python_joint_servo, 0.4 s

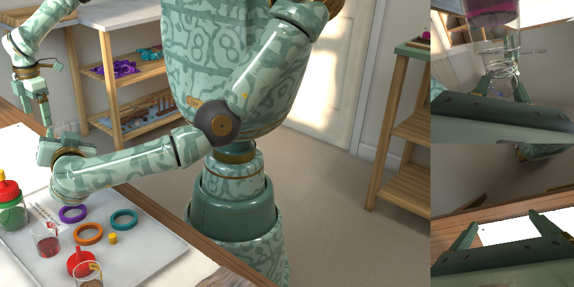R joints 27 77 -46 107 95 -85 52, 362 -441 45, 0 0 -100, 0 100 0, 110. L joints 47 -5 -40 44 140 -98 -91, 439 -132 125, -39 -92 -5, 85 -38 36, 43. Torso joints 357. Base. Camera 807 701 588, -62 -60 -50, -69 72 0
right.servo_j([0.476, 1.340, -0.799, 1.864, 1.656, -1.480, 0.907])
right.gripper.move(0.110)
left.servo_j([0.812, -0.088, -0.706, 0.765, 2.452, -1.704, -1.593])
left.gripper.move(0.043)
torso.move(0.357)
base.move(0.000, 0.000, 0.000)

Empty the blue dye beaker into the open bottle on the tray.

left.servo_j([0.839, -0.004, -0.847, 1.056, 2.156, -1.521, -1.406])
left.gripper.move(0.039)
